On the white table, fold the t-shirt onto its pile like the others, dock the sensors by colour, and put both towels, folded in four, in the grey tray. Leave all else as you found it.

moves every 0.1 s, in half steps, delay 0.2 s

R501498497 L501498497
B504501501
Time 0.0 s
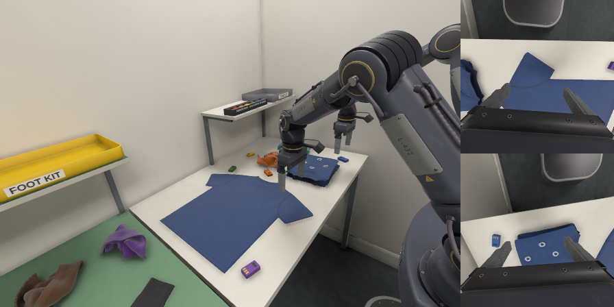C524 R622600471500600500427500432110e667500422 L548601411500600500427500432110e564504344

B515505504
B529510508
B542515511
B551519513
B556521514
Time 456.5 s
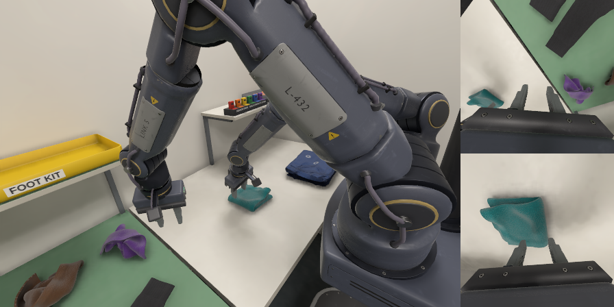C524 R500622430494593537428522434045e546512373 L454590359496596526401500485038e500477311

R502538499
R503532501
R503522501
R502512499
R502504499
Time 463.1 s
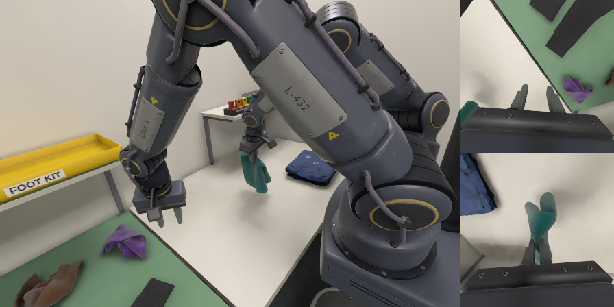C524 R517592445498591541428527436008e559487377 L454590359496596526401500485038e500477311

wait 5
R504490500
R505480502
R510462505
R514446508
R517432511500500500500
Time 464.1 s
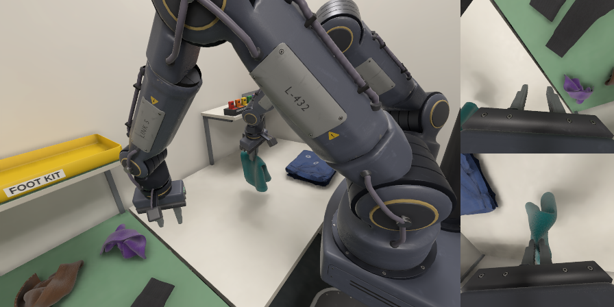C524 R518586445498591541428527436008e561485377 L454590359496596526401500485038e500477311

R519422512501500497500
R524420512
R525420514502500499500
R525422514
R525422514502500499500
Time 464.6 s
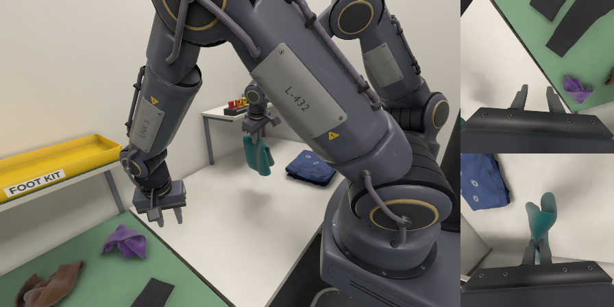C524 R523569448499591542428528437008e571475377 L454590359496596526401500485038e500477311

R527422515
R528422517501502497500
R530422517501502497500e532482499
R530424517503502497500e531484497
R530426517e532482501
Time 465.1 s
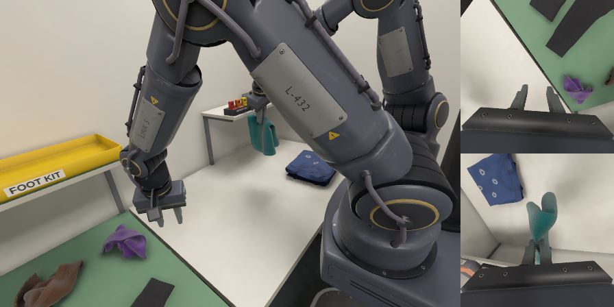C524 R529549453500590543428530438008e582467377 L454590359496597526401500485038e500478311

R533426520503500497500e532482505
R536424523503500497500
R536424523503502497500
R536428523503502497500
R540428526503502497500
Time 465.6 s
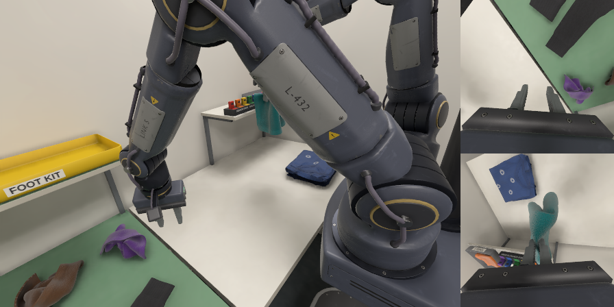C524 R537530458503589545428533439008e591463378 L454590359496596526401500485038e500478311

R542432527505504496500
R543434529505506496500
R543436531506506493500
R547438534506508493500
R544444533505508496500
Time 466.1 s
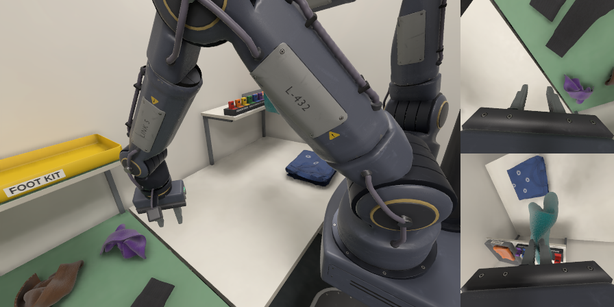C524 R546512465507588548427537442008e598460381 L454590359496596526401500485038e500478311

R541454530505506496500
R531468520503504497500
R520480514503504497500
R511490507
R505496502
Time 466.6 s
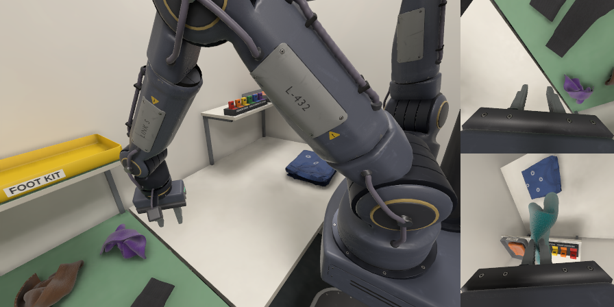C524 R555502471512586550426541447008e601459384 L454590359496597526401500485038e500478311

hold
hold
hold
hold
R504500499502502499500
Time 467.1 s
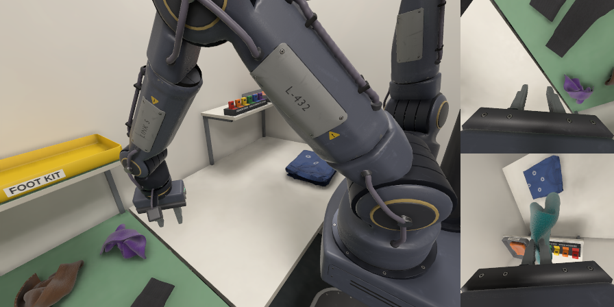C524 R555502472512586550426541447008e600459384 L454590359496597526401500485038e500478311

hold
hold
R502498499
hold
hold
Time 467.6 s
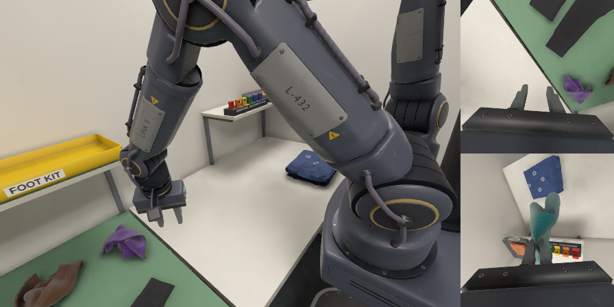C524 R555502471513586550426542448008e600459384 L454590359496597526401500485038e500478311

B502495500
B506487500
B510476500
B514466500
B518456500
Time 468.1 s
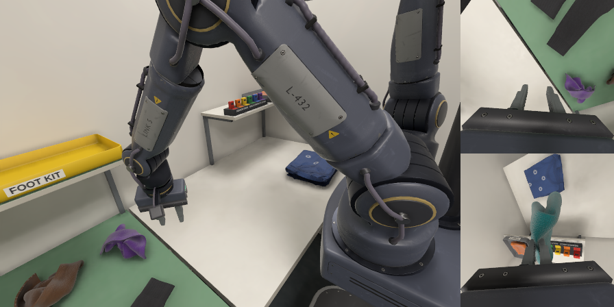C524 R557502478513585550426542448008e602459389 L456591366496596526401500485038e502478316

B522448500
B525443500
B527438500
B527436500
R503498497 B527434499
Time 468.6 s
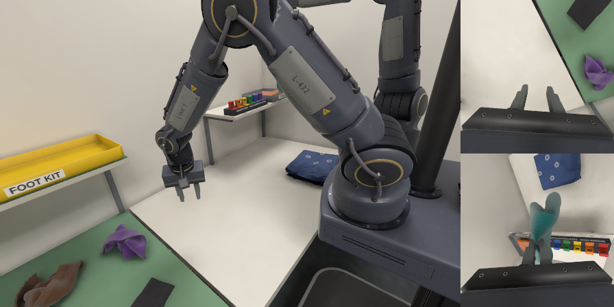C524 R566502504513586550426542448008e611459417 L465590392496597526401500485038e511478343

B527436499
B526440500
B524444500
B521450500
B517459499
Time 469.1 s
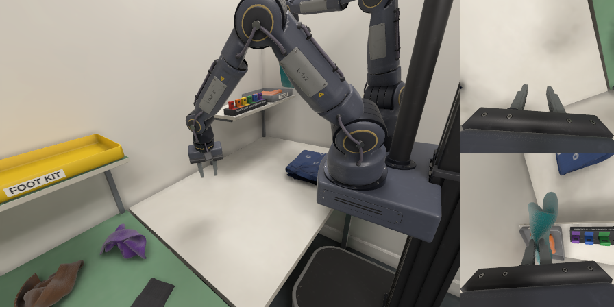C524 R577502537513586550426542448008e622459449 L476590425496597526401500485038e522478376

B513469500
B509478500
B505489500
hold
hold
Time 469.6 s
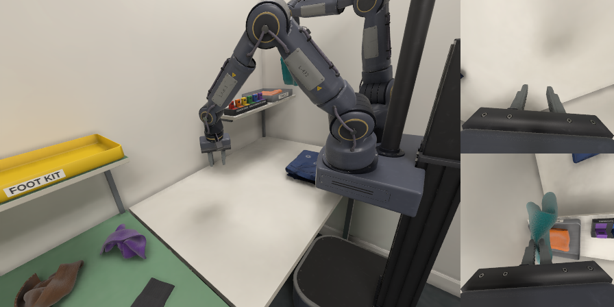C524 R583502553513586550425542448008e628459465 L481590440496597526401500485038e527477392

hold
hold
hold
hold
hold
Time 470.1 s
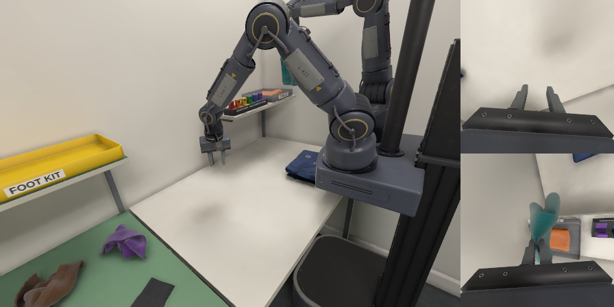C524 R582502552513586550425542448008e627459465 L481590440496597526401500485038e527478392

hold
hold
hold
hold
hold
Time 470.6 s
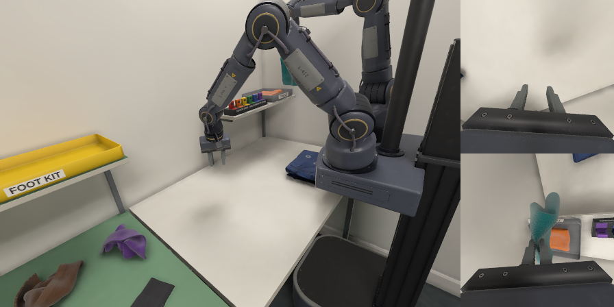C524 R582502552513586550425542448008e627459465 L481590440496597526401500485038e527478392

hold
hold
hold
hold
hold
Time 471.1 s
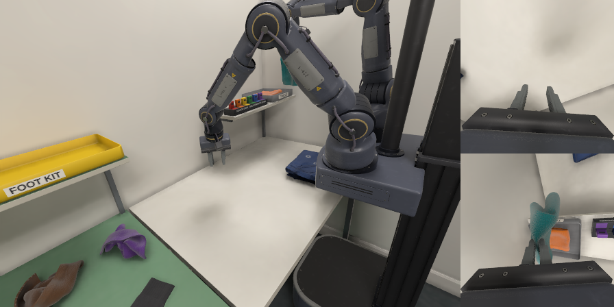C524 R582502552513586550425542448008e627459465 L481590440496597526401500485038e527478392

R502498506502502499500
R499498513503502497500
R495500527504504494500
R491500538506506493500
R488500549508506493500
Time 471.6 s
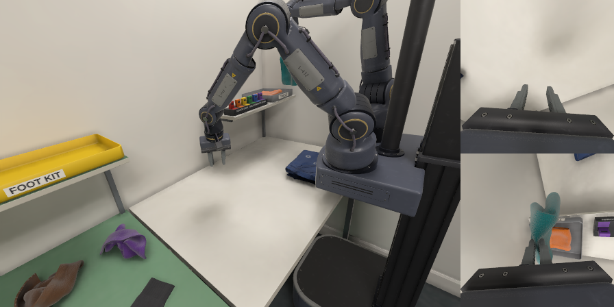C524 R581502555515585551426544450008e624460466 L481590440496596526401500485038e527478392

R486500554510506492500
R485500557512508491500
R482502556511508489500
R482502556511508489500
R482504556509506490500
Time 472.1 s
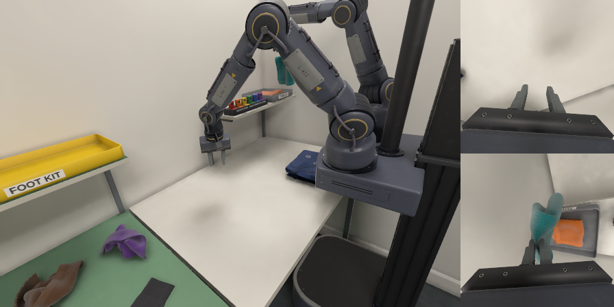C524 R577502568525579556426553458008e610466474 L481590440496596526401500485038e527477392

R484504553510506492500
R484506553509506490500
R481510552509506490500
R480512555507506491500
R482516554508506493500
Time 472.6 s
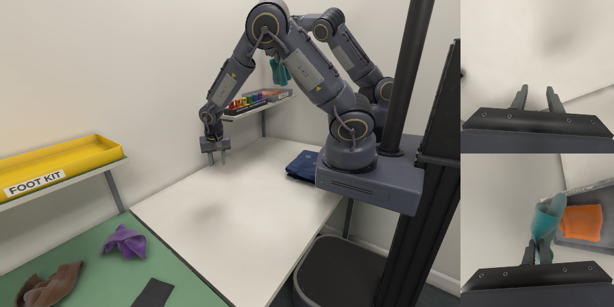C524 R571504582534572560429562466008e598476486 L481590440496596526401500485038e527477392

R483518551508506493500
R483516545510506492500
R484514538508506493500
R491510527504504494500
R496506517503502497500
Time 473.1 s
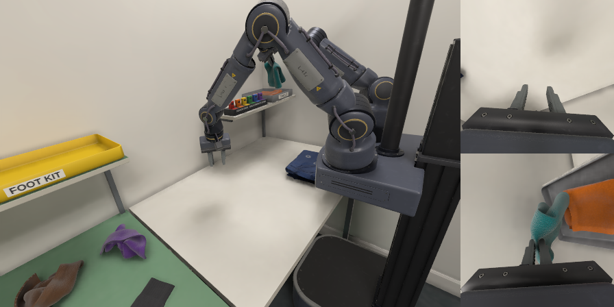C524 R565508595542566562432568474008e590489501 L481590440496596526401500485038e527477392

R500502506
hold
hold
hold
hold
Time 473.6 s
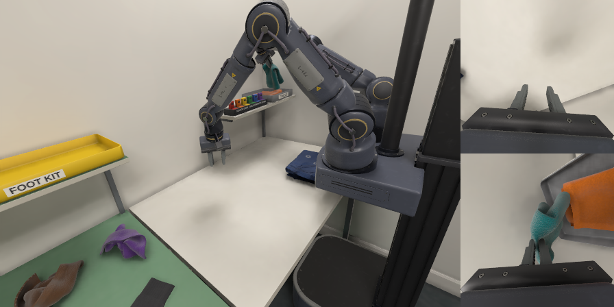C524 R564510597544565562433569475008e589493504 L481590440496597526401500485038e527477391

hold
hold
R506496500
hold
hold
R504500499
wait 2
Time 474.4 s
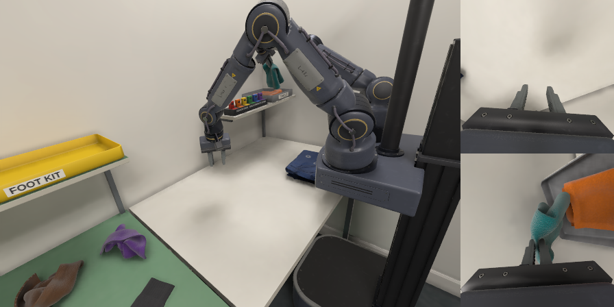C524 R565509597544565562433569475008e590493504 L481590440496597526401500485038e527477392

hold
hold
hold
hold
hold
R506504500
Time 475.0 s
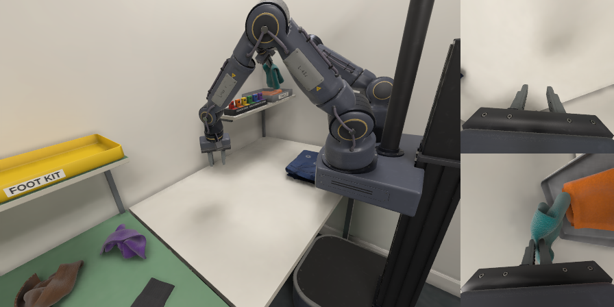C524 R564509597544565562433569475008e590493504 L481590440496597526401500485038e527477392

R507510502502498499500
R510520503502494499500
R508526504500492500500
R504530499500492500500
R497532491500490500500
R487532481500490500500e490494467
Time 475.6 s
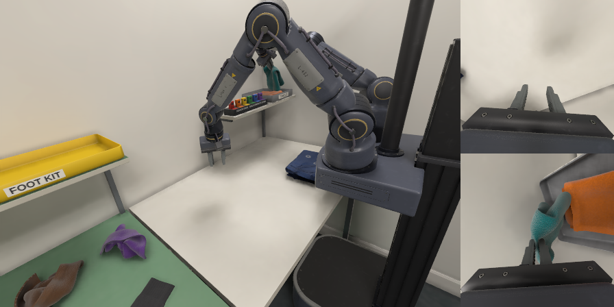C524 R565514598541565564434569472008e589489499 L481590440496597526401500485038e527477392

R480528475498490501500e490498472
R478528474495492504500e492500478
R480528475493492505500
R483528478493492505500
R484524480495494504500
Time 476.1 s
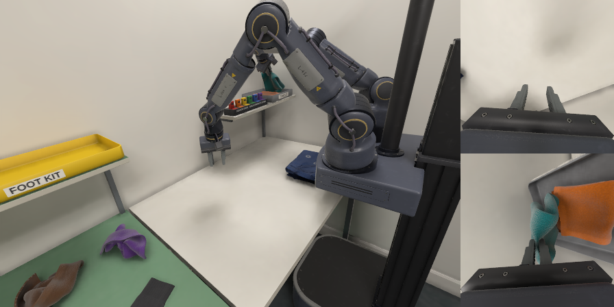C524 R561522593534567566435567465008e588487491 L481590440496597526401500485038e527477392

R488516485495494504500
R494510489
R500504496
hold
hold
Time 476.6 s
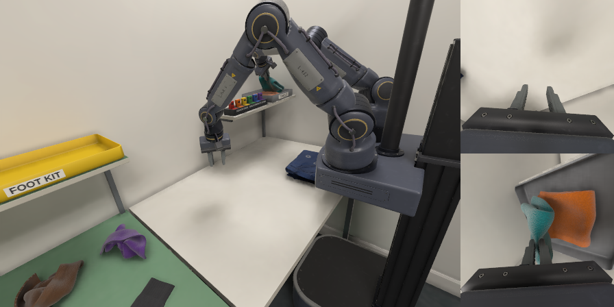C524 R557527589530570565435564460008e588487489 L481590440496597526401500485038e527477392

hold
R501502497497498503500
R497506493
R493514488495496504500
R487522483493494505500
R484524480492492507500
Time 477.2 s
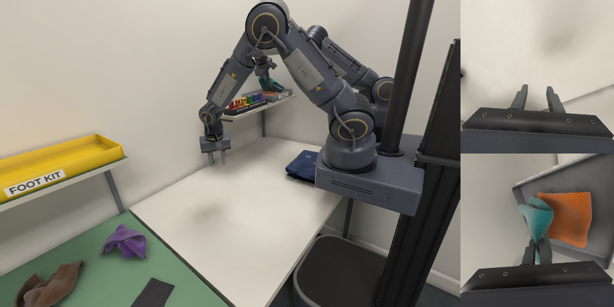C524 R556529588528572564434562458008e588486488 L481590440496597526401500485038e527477392

R483526478491492510500
R483528477491494510500
R483532478489494511500
R482530479489494511500
R483530478487494511500
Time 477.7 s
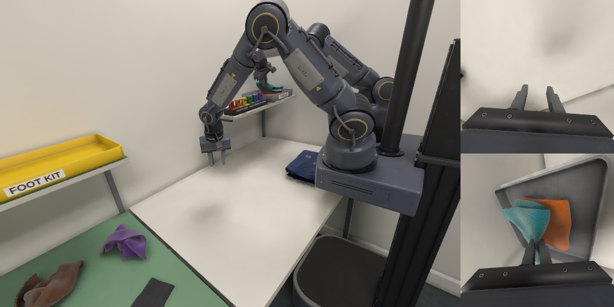C524 R551536583519578560432554450008e589484487 L481590440496596526401500485038e527477392

R486526480489494511500
R489524483488496509500
R493516488492496507500
R498510494493498505500
R501504497
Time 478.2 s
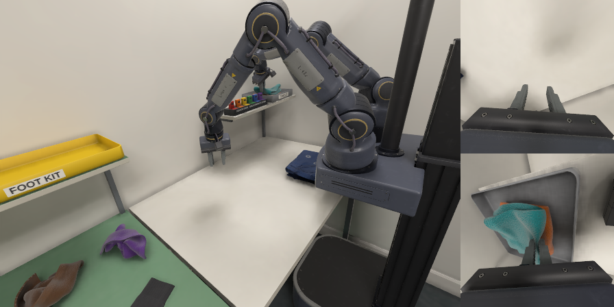C524 R547543578511584553431544443008e591483487 L481590440496597526401500485038e527477392

R502500499
hold
R502498499501500502500
hold
hold
hold
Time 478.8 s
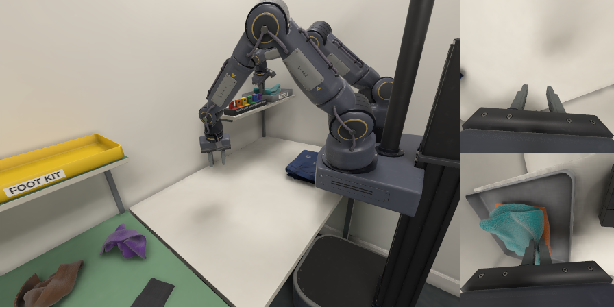C524 R547544578510585552430543443008e591482487 L481590440496597526401500485038e527477392

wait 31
R504502499498500501510
R501504497497498503519
R499502496492496507500
R495500493487494511529
R495498491486494514500
R495496491486494514512
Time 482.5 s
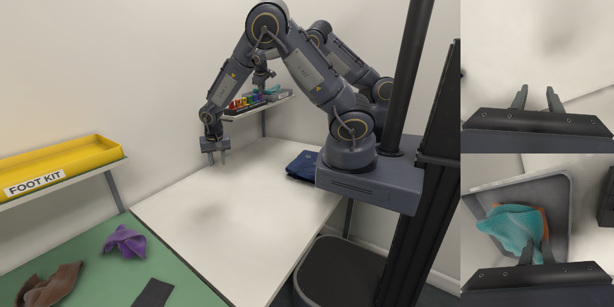C524 R546544577505587548430538439031e593481489 L481590440496596526401500485038e527477392

R495494491486494514500
R495494493485494512500
R495490493489494511500
R498482494492496507500
R500472496494498507500
